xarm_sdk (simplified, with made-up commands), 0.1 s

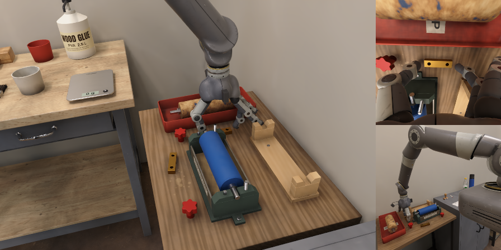R 666 197 33, 2 0 -100, 100 -9 2, 84, tips 0 -55 176, 30 123 158, 0 52 178, -30 116 164. Base. Camera 389 -478 564, 21 79 -58, 95 -30 -7
arm.set_servo_cartesian([665.6, 197.3, 33.4, 179.0, 0.0, 85.1])
arm.set_gripper_position(467)
arm.move_thumb(0.0, -55.2, 176.2)
arm.move_index(30.3, 123.3, 158.3)
arm.move_middle(0.0, 51.7, 177.8)
arm.move_ring(-30.3, 116.3, 164.2)
base.move(0.0, 0.0, 0.0)

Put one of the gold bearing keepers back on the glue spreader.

arm.set_servo_cartesian([665.8, 197.5, 28.7, 179.0, 0.0, 85.1])
arm.set_gripper_position(466)
arm.move_thumb(0.0, -54.7, 176.2)
arm.move_index(30.3, 124.6, 157.1)
arm.move_middle(0.0, 51.4, 178.1)
arm.move_ring(-30.3, 121.2, 160.1)
